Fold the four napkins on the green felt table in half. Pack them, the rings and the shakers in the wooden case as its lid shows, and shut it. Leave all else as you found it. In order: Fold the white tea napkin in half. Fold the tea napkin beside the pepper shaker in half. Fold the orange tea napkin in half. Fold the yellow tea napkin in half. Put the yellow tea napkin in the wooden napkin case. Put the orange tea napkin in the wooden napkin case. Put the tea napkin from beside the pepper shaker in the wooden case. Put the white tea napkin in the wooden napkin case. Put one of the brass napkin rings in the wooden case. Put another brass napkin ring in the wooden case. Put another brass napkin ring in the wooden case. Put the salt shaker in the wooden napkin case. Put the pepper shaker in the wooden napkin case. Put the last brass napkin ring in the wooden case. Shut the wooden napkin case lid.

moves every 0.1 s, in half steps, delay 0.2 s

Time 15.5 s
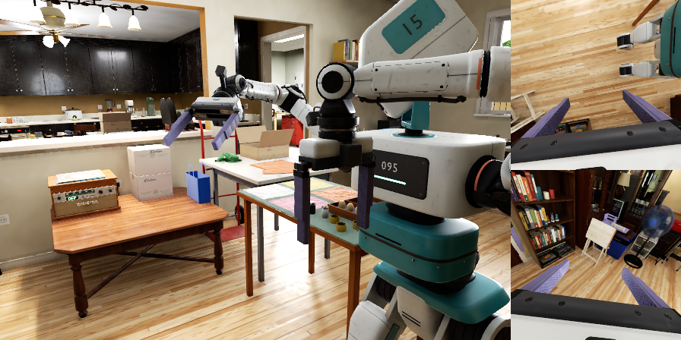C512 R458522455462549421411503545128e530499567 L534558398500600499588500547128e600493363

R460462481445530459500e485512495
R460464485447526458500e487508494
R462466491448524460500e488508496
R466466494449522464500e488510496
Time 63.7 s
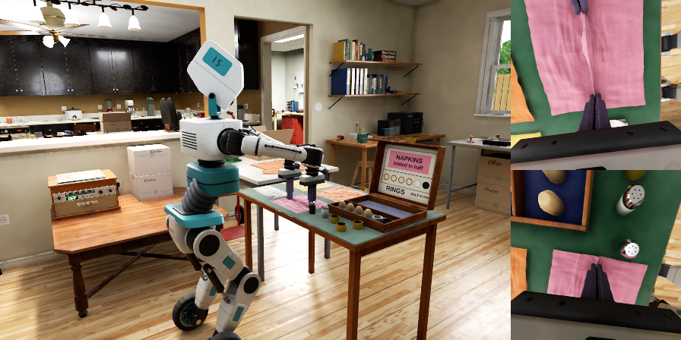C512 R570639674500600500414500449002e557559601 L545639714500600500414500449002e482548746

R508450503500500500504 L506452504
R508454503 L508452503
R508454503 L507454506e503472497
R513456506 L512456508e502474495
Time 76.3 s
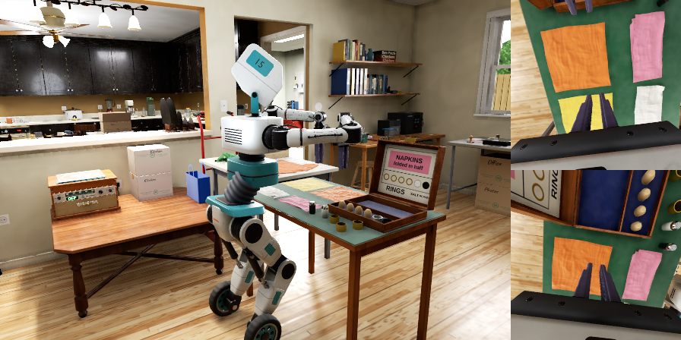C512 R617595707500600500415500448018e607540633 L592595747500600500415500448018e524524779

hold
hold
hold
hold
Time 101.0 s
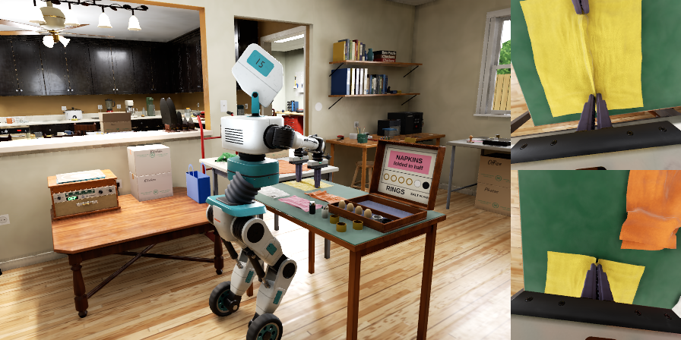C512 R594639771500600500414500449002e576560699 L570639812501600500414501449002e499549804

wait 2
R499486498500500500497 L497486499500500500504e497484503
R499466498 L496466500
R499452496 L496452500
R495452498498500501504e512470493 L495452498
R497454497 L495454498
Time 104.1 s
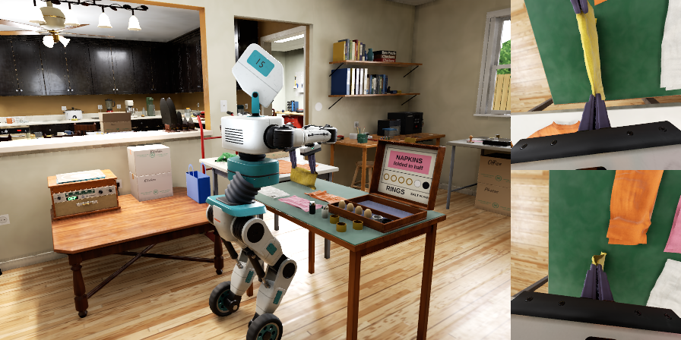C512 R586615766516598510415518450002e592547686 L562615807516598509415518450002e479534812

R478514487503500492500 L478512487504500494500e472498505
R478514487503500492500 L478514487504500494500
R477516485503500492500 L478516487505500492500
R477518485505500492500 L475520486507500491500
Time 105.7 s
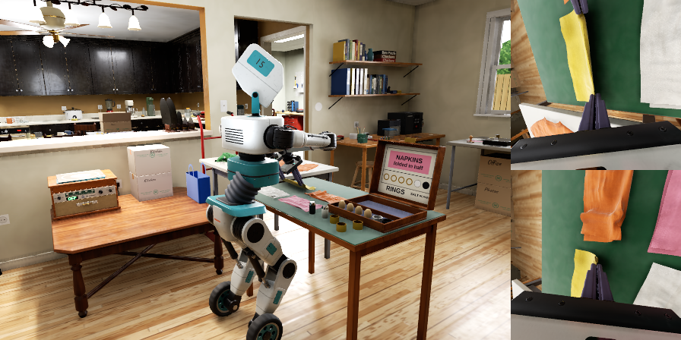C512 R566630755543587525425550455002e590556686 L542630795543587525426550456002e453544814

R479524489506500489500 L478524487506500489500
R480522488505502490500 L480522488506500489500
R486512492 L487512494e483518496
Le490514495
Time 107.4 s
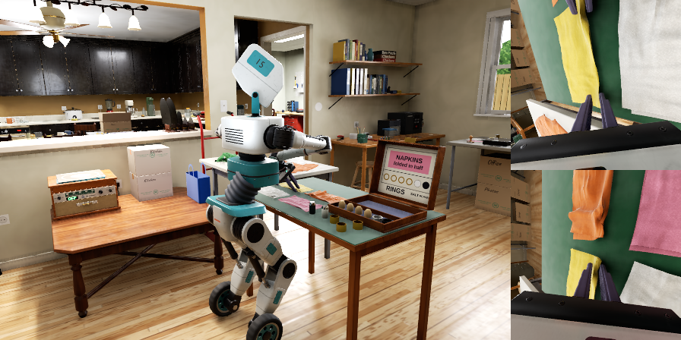C512 R559636750551581530430559459018e585560691 L535636791551581530431559459018e446552812

R484490491494500511500 L486490491494500511500
R485490489494500511500 L484490491494500511500
R488484492492500514500 L487484494492500514500
R497474497489500517500 L497474497491500516500
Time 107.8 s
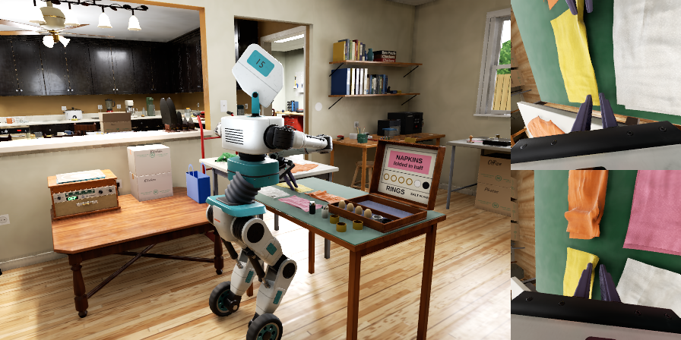C512 R556633748544586526426551456018e587559690 L532633789544586526426552456018e444550812

R503466501489500517500 L503466501490500519500
R503462503490500519500 L504462500488500520500
R503460503488500520500e509490490 L503460501488500520500e523468504
R503460503488500520500e513478489 L503460501488500520500
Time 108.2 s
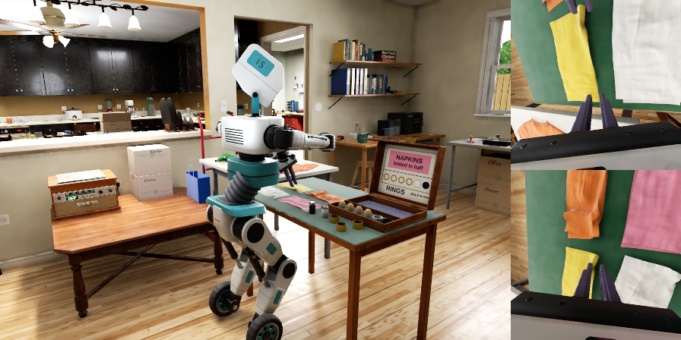C512 R555627748533592520421539453018e590557687 L531627789533592520421539453018e446546813

R513458495489500517500 L513458495490500519500
R532450483491500514500 L530452484491500516500
R546446474492500514500 L544446474491500514500
R549444472492500514500 L549444470491500514500
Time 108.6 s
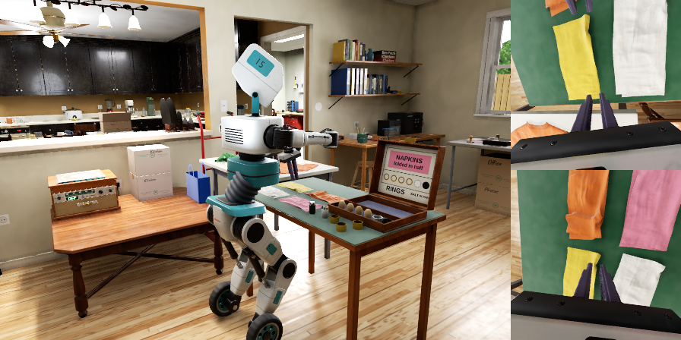C512 R557618747520597511416523450018e593552684 L533618788520597512416523451018e452539814

R549446472491500514500 L551444472492500514500
R549444472491500514500 L549444472492500514500
R549444472492500514500 L549444472492500514500e574466482
R549444472492500514500 L549444472492500514500e572464476
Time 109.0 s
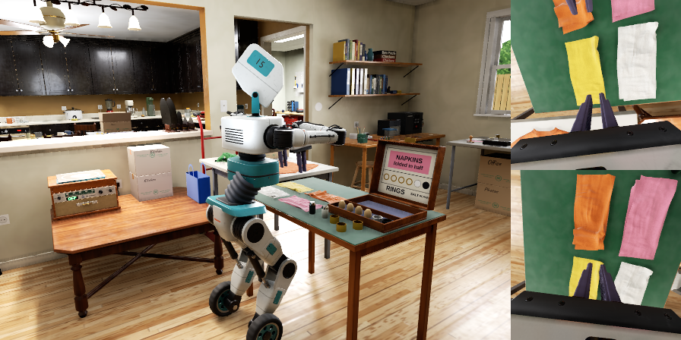C512 R568605741509599505415510449018e599547674 L544605782509599505414511449018e469533813

R540456476494500511500 L540456476494500511500
R521478488 L521478488
hold
hold
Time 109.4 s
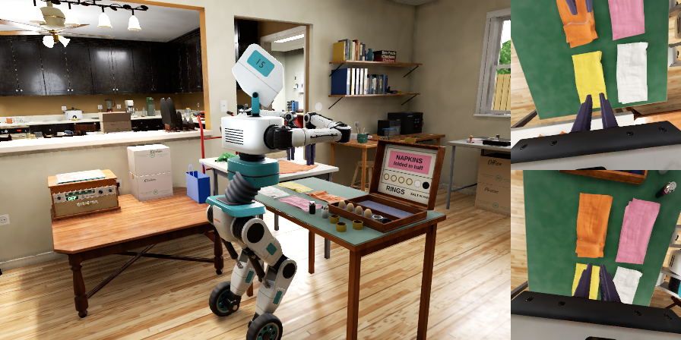C512 R578595736499600501414500449018e603543667 L554595777500600500414500449018e485526808

hold
hold
R484524513497500499516 L483524511500500500516
R468548523 L466548524500498500500
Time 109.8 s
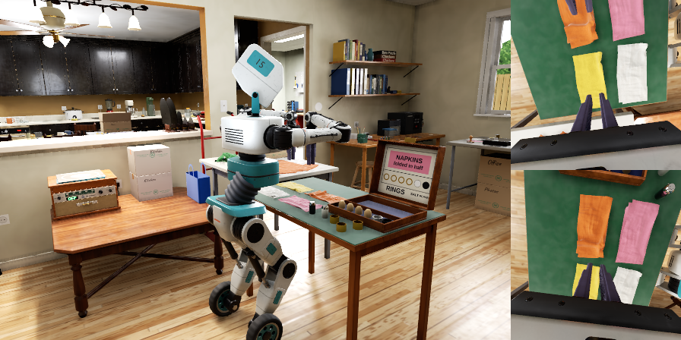C512 R578595736500600501414500449018e603543666 L554595777500600500414500449018e485526808

R462558530500500500500 L460560529
R463558527e486520529 L461558526
R463556527e484520530 L463556525
R461556528500498500500 L461556528
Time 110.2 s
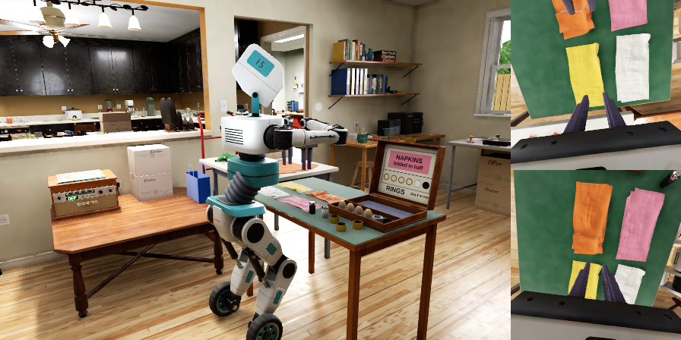C512 R571605741500600500414500449034e601547672 L547605781500600500414500448034e479530811

R461556528 L461556528500498500500
R465556526 L463556525
R476558520 L476558520
R488562513 L488560513e498518501
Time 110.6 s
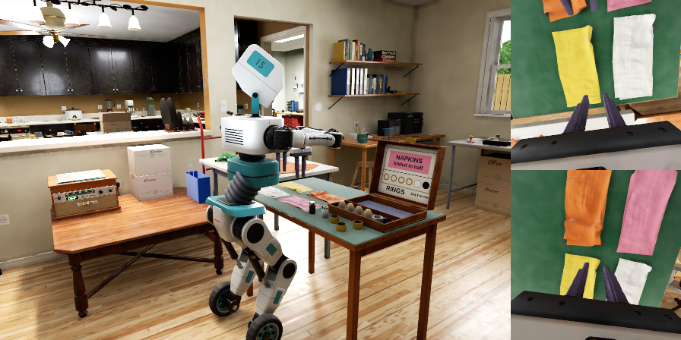C512 R563617747500600499415500448034e596552679 L538617787500600500415500448034e470536813

R495562510 L495562508
R495558508 L497558508
R496536506 L498536505
L499510503
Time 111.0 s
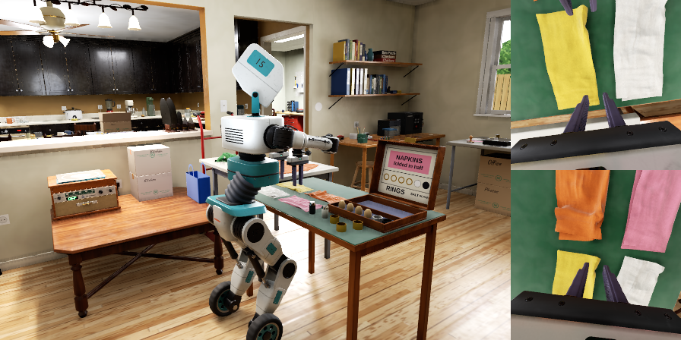C512 R560631750500600499415499448034e593559682 L535631790500600500415500448034e467541814

R502498499
hold
hold
hold
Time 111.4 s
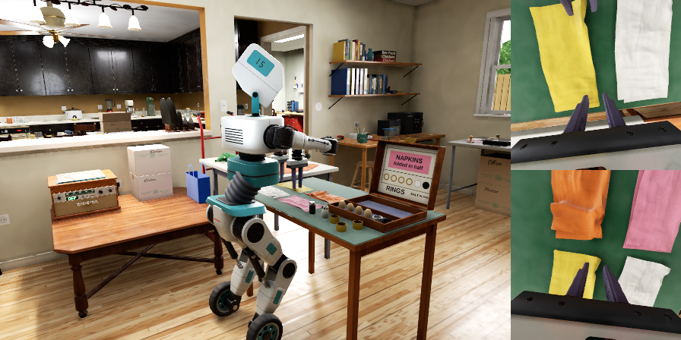C512 R560633750500600499415500448034e592561683 L535634791500600500415500448034e467543814

R499516498 L499516498
R499532498 L499530498
R500528500 L498528501
R498516501 L500516500
R498510501 L500512500
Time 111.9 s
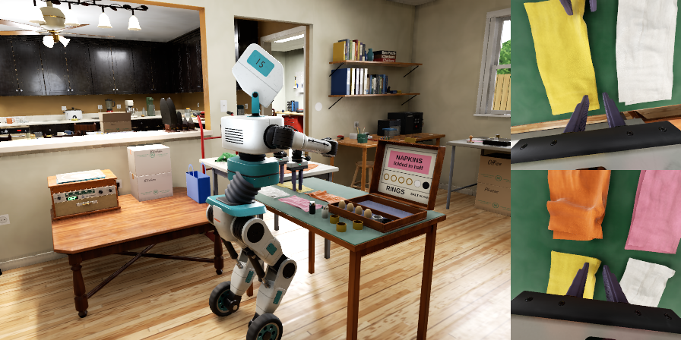C512 R560638750500600499415500448034e591563682 L535638791500600500415500448034e468544814

R500510500 L500510500
hold
R500506500
hold
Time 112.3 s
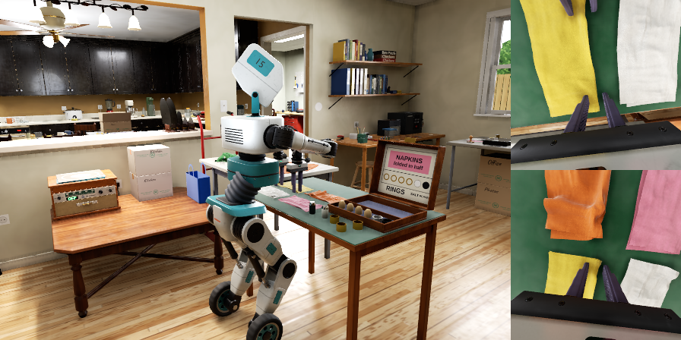C512 R560639750500600500415500448034e591564682 L535639790501600500415501448034e469546814

hold
R500506500501500502497 L500506500498500501497
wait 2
R500506500500500500496 L500506500501500502496
hold
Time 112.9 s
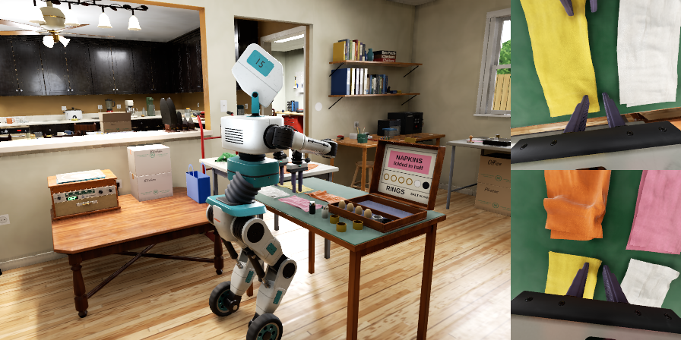C512 R560639750500600500415500448034e591564682 L535639790501600500415501448034e468546814

R499506498499500503497
L497506499498500501497
R497506497499500503497
L496506500499500503497
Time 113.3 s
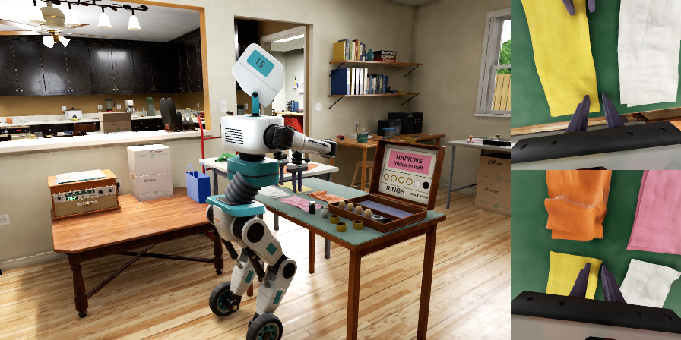C512 R560639750501600501415501448027e591564682 L535639791501600501415501448030e469546814

R497506497498500501497
L495506498499500503497
R497506499499500503497
L495506498499500503497
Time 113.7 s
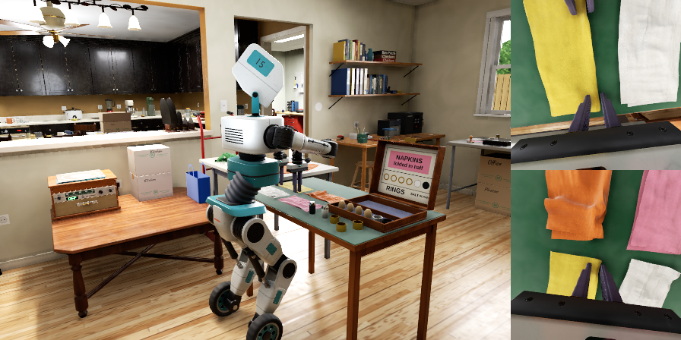C512 R560639750501600500415501448022e591564682 L536639791501600501415501448024e469546814

R497506499499500503497
L496506500499500503497
R497506497500500500497
L495506498498500501497
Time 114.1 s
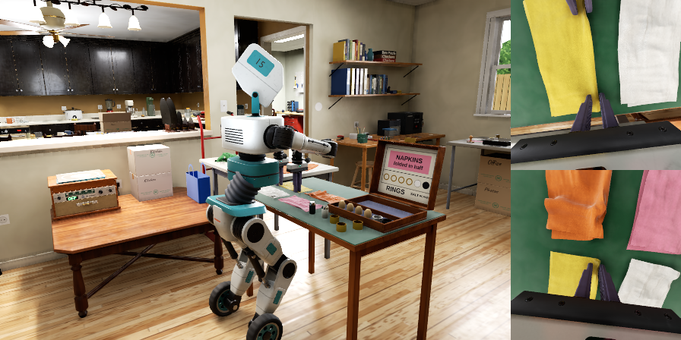C512 R560639750500600500415500448016e591564682 L536639791501600501415501448019e469546814

R499506498499500503497
L495506498499500503497
R499506498498500501497 L497506499
L497506499499500503497
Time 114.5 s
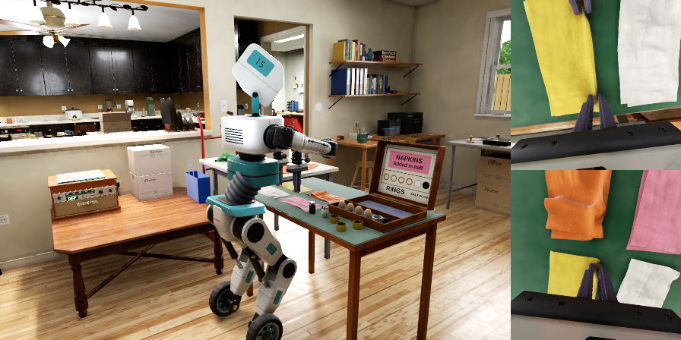C512 R560639750500600500415501448011e591564682 L535639791501600500415501448013e468546814

R499506498500500500497
L498506501500500500497
hold
hold
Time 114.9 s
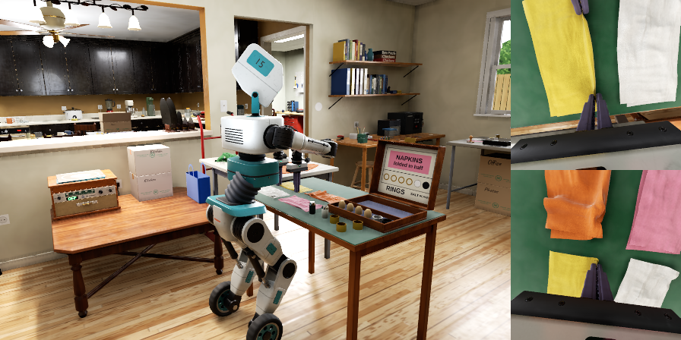C512 R560639750500600500415500448002e591564682 L535639791500600500415500448006e468546814

hold
R504490500 L503490503
R508472503 L507472506501500502504
R510462505 L508462505
R508460505 L508460505
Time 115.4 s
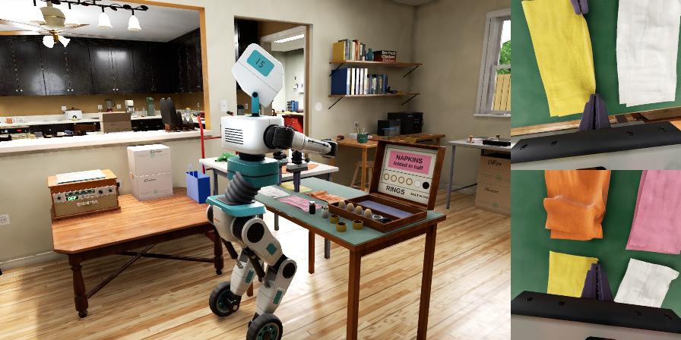C512 R560639750500600500415500448002e591564682 L535639791501600500415501448002e468545814

R508460505 L508460505
R508460505 L510460505
R511460502501500497500 L513460501501500497500e504476499
R516458498502500495500e510472494 L516456498502500495500
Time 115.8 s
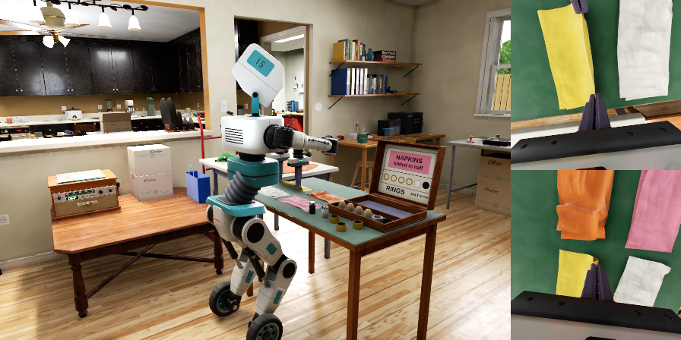C512 R562630751500600500415500448002e592560683 L537630792500600500415500448002e468542814

R518454497502500495500e510468494 L516454498502500495500
R518454497502500495500e510472492 L516456498502500495500
R518456497502500495500e508476493 L518456497502500495500
R518456497502500495500e508474493 L518456497504500494500
